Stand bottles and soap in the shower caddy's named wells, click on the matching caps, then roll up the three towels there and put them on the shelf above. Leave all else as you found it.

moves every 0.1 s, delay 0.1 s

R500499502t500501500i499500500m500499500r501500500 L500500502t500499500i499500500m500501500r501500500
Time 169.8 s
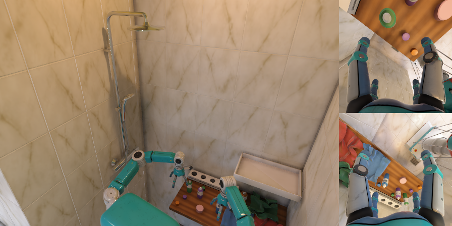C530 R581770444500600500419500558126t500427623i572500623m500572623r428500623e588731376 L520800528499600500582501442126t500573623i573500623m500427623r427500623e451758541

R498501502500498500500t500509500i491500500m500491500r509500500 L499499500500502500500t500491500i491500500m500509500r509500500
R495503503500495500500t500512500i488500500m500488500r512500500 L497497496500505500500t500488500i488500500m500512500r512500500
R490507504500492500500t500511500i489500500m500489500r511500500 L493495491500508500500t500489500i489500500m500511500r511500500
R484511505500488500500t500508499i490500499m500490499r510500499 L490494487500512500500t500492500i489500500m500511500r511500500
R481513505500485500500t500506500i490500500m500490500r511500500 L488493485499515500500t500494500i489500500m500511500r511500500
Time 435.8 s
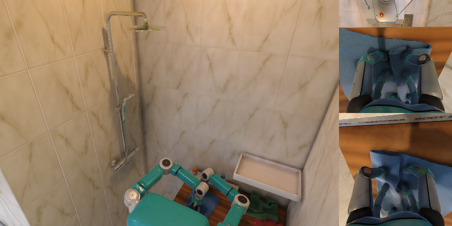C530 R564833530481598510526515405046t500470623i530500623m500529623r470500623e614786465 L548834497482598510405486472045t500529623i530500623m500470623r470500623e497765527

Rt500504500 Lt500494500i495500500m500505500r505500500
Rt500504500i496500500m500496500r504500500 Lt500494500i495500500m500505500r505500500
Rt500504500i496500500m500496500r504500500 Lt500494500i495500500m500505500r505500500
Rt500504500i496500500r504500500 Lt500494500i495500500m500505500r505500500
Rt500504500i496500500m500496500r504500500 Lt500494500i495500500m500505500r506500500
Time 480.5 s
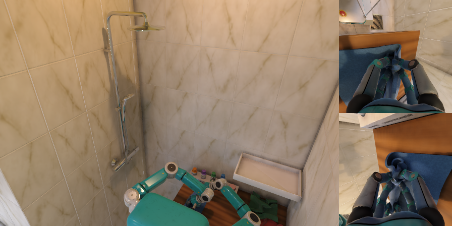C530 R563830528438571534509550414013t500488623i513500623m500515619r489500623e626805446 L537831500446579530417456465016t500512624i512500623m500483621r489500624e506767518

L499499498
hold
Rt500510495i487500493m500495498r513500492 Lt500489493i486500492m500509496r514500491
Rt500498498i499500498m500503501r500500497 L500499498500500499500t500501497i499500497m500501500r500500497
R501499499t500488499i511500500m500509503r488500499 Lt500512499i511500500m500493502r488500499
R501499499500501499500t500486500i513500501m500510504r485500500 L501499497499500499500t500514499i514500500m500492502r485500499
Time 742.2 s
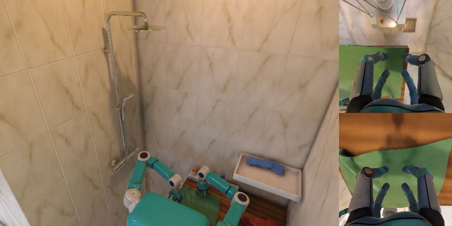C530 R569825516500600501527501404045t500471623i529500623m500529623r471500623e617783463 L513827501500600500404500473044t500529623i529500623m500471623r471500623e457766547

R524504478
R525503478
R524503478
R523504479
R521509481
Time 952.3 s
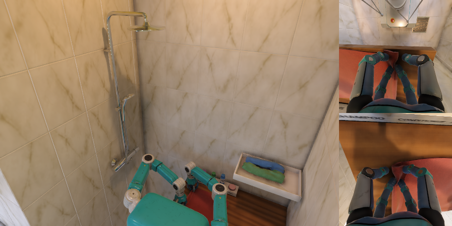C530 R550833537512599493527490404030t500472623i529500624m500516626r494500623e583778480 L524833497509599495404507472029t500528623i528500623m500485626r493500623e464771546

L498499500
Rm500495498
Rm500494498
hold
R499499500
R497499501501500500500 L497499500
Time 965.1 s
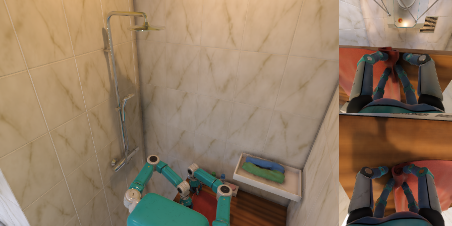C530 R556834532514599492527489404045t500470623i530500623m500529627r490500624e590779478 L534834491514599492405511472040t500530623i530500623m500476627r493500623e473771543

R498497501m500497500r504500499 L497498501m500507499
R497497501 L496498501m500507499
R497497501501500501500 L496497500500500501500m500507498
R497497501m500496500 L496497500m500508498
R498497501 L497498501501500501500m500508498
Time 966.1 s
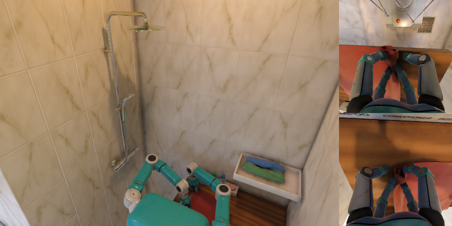C530 R554832534512599493527490404040t500470623i530500623m500524627r494500623e588778479 L531833493512599493405510472034t500530623i530500623m500482627r494500623e471770544

Rm500496499
Rm500496499
Rm500496499
R499499500 L499498500
R497499501501500500500m500496499 L497498501
R495499503 L494499503
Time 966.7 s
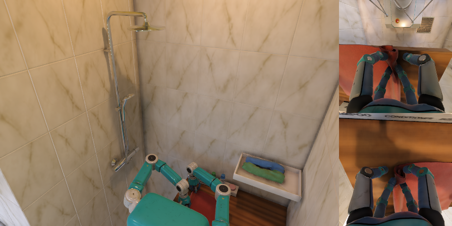C530 R553832535512599494527491404038t500470623i530500623m500522627r494500623e588778479 L530832493512599493404509472034t500530623i530500623m500482627r494500623e470769544

R492499505501500501500m500496499 L491499504501500501500
R490498506 L490499506
R490498506 L489499507
R490498506501500501500m500496499 L489499507500500501500
R490499507 L489499507501500501500
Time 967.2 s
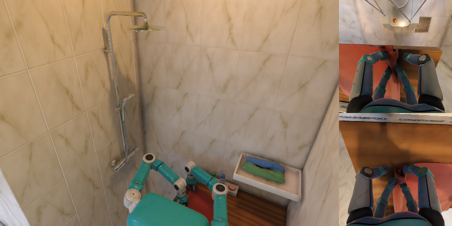C530 R549832538511599495527492404037t500470623i530500623m500521626r494500623e582778480 L525833497510599494404508472034t500530623i530500623m500482627r494500623e465769546

R492497506501500503500m500496499 L491498506501500502500
R496493502503500505500 L493495504502500504500
R503490499504500508500m500496499 L498492501504500506500
R508491496505500510500m500496499 L504491497505500509500
R510492494506500511500m500496499 L508492495506500511500
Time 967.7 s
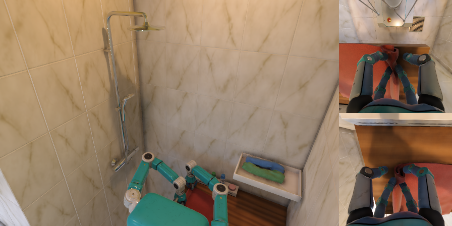C530 R548829539500600500527500404036t500470623i530500623m500520626r494500623e588778479 L523830499501600499404501472034t500530623i530500623m500483626r494500623e467766544

R511493493506500511500m500496499 L510493493506500511500
R511495493506500511500m500496499 L511494492506500512500
R510497493506500511500m500496499 L511497492506500512500
R511499493506500511500m500495499r501500499 L512499492506500511500
R511500493505500510500 L512500493506500509500
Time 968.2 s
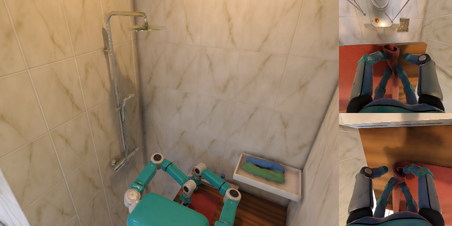C530 R553828536480597512526517405035t500470623i530500623m500519626r494500623e605783471 L529828495480597510406484471034t500530623i530500623m500483626r493500623e485762536

R511501494504500509500 L511501493505500509500
R510503494504500508500m500495498 L510503493505500508500
R510504494504500507500m500495498 L511505493504500507500
R509505494504500506500 L510506494504500507500m500507497
R508505495503500506500 L508506495504500506500
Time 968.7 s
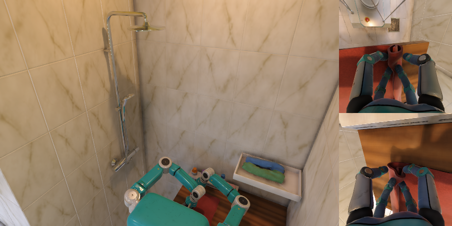C530 R559830533466592520522528407034t500470623i530500623m500518626r493500623e616790463 L534831493466592519409472470033t500530623i530500623m500483626r493500623e498763526

R506504496502500505500 L506505496503500504500
R504502498501500503500 L503503497501500503500
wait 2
R500499499
L500499499
hold
R500499499500500499500i499500500m500513496r479500500 L500499499500500499500t500499500m500487497r480500500
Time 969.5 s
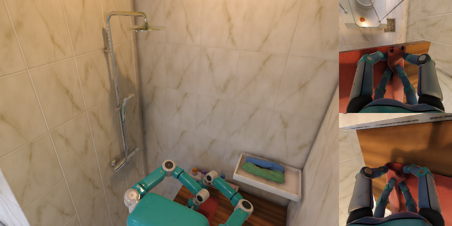C530 R560832532462590521521531407034t500470623i530500623m500518626r493500623e618792460 L536832491461590521410468469033t500530623i530500623m500483626r493500623e502765523

R501498499499500497500t500492500i508500500m500525495r461500498 L501498498499500496500t500508500i508500500m500474495r462500498
R502497498497500494500t500485500i515500500m500534493r451500494 L502497497497500494500t500515500i515500500m500465493r451500495e495495504
R502497498496500492500m500521498r471500498 L502496496496500493500m500477498r470500498
R502496498496500492500m500508501r491500501 L502495497496500492500m500491501r490500500
R502495498496500492500r503500503 L501495497495500492500m500500502r503500502
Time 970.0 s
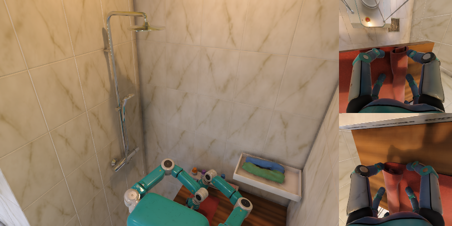C530 R562831532470594517523525406076t500457623i543500623m500547621r450500620e616788463 L537832490469594517408475470077t500543623i542500623m500453621r450500621e499763525

R501495498496499493500r505500502 L501495498496500493500r505500502
Lm500502501
hold
hold
hold
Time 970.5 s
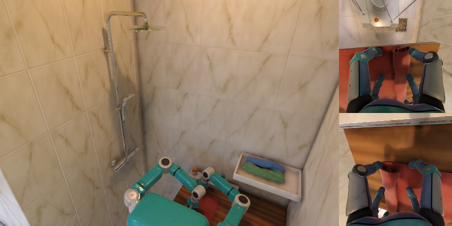C530 R563830531477596513526519405076t500455623i545500623m500545623r454500623e614786465 L538831490477596513406481471077t500545623i544500623m500455623r455500623e496763528

R499495499500500498500t500507500i493500500m500493500r507500500 L499495499499500498500t500493500i493500500m500506500r507500500
R500491499499500496500t500512500i488500500m500488500r512500500 L500492499498500497500t500488500i488500500m500512500r512500500
R499487499497500495500t500512500i488500500m500488500r512500500 L499487499498500495500t500488500i488500500m500512500r512500500
R499485499496501494500t500502500i498500500m500498500r502500500 L498484500497500493500t500498500i498500500m500503500r502500500
R496485501496501491500t500505499i492500499m500492499r508500499 L496485502495500491500t500493498i491500498m500510498r510500498
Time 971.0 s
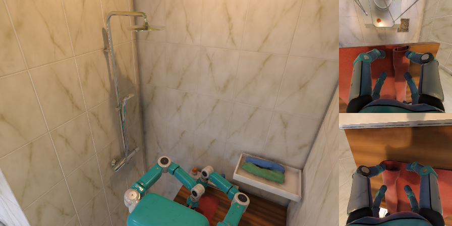C530 R563827531482598510527514405055t500467623i535500623m500535623r465500623e612781467 L538827489482598510405486472055t500533623i534500623m500465624r465500623e492761530

R492487502495500489500t500501500i498500500m500498500r502500500 L493488503494500490500t500498500i499500500m500502500r502500500
R489491503494500489500t500505499i494500499m500494499r506500499 L491491505494500490500t500492498i491500498m500510497r509500498
R488495503494500489500t500501500i498500500m500498500r502500500 L490494506494500489500t500500501i500500501m500501501r501500501
R488500504494500488500t500503499i496500499m500496499r504500499 L489499505494500488500t500496499i494500499m500507499r506500499
R488503505494500488500t500500501i500500501m500500501r500500501 L489502505494500489500t500502501i502500501m500498501r498500501
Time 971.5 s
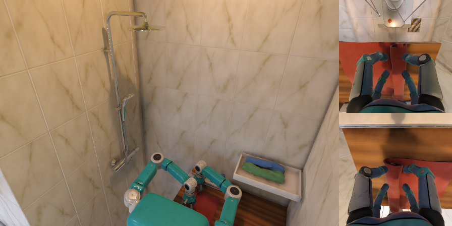C530 R558822532501600499527499404047t500470623i530500623m500530622r470500623e597774475 L534823492502600499404501472044t500529623i529500622m500472622r471500622e477762540

R491503504495500491500t500502499i496500499m500497499r504500499 L491503504495500492500
R495502502497500494500t500499501i501500501m500501501r499500501 L494503502497500494500
R498500500 L497501500
hold
Ri501500500r499500500 Lm500499500
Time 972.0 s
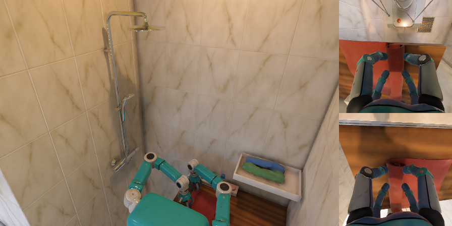C530 R555824534513599493527489404047t500470623i529500623m500530623r470500623e589773479 L531825493513599493405511472046t500530623i530500623m500470623r470500623e469765544

hold
R499500499
R499501499 L499501499
R498504499 L499504499
R496507498 L497507499
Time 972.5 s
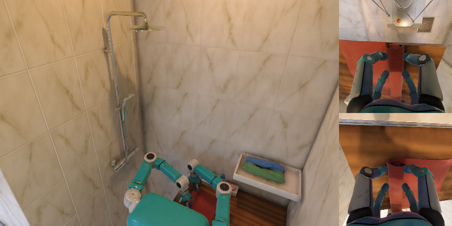C530 R555825534513599493527490404048t500469623i530500623m500531623r470500623e589774479 L531826493513599493405511472047t500530623i530500623m500470623r470500623e469766544

R496509497 L496510499
R496510497 L497511499
R496511497 L498511499
R498511498 L499511499
R499510498 L499511499
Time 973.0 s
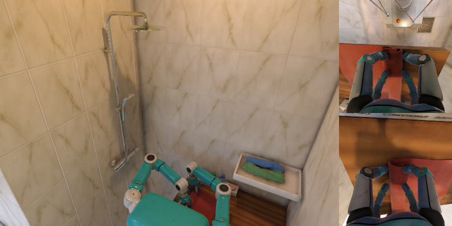C530 R554831533513599493527490404048t500469623i530500623m500530623r470500623e589777479 L530832493513599493405510472047t500530623i530500623m500470623r470500623e469770544

R500508499 L500508499
R500506499 L500505499
hold
Ri501500500 L499502500500500500500
Li501500501m500500501
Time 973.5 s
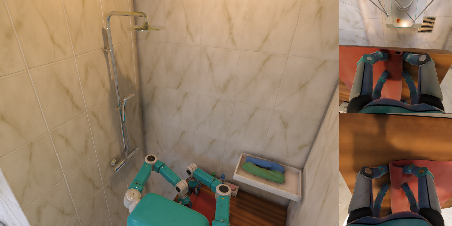C530 R554834533513599493527489404047t500469623i530500623m500530623r470500623e589779479 L530834493514599492405511472047t500530623i530500623m500470623r470500623e469772544

L499501500
Lm500503501r503500501
hold
Ri501500501 Lm500503501r503500501
Lm500503501r503500501
Lm500503501r503500501
Lm500503501r503500501
Lm500504501r503500501
Ri502500500 Lr504500501
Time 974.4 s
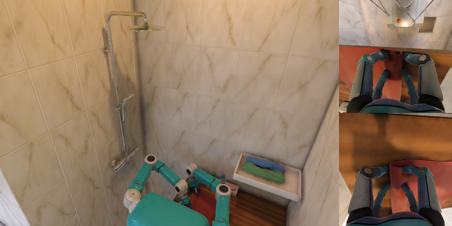C530 R554834533514599493527489404047t500469623i530500623m500530623r470500623e589779479 L530834493514599492405512472045t500530623i530500623m500472625r475500626e469772544

Rm500501500
Lm500504501r504500501
Ri502500501 Lr504500500
Lr505500500
Lr506500499
Lr506500499
Lm500504500r507500498
Lr507500498
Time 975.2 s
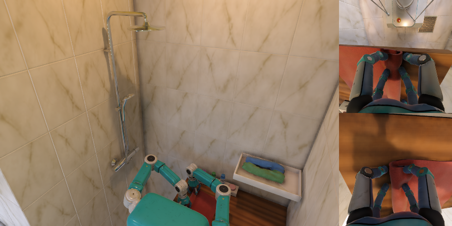C530 R553834533513599493527489404048t500469623i531500623m500531623r470500623e589779479 L530834493515599492405512472044t500530623i530500623m500473627r484500626e469772544

Rm500499500r501500500 Lr507500498
Rm500498501r502500501 Lm500505500r507500498
Lr507500498
R500501500m500498501r502500501 Lr507500498
Rm500498501r502500501 Lm500506499r507500497
Rr502500501 Lr507500497
R500500500500500500500r502500501
Rm500498501r502500501
R500501500r502500501
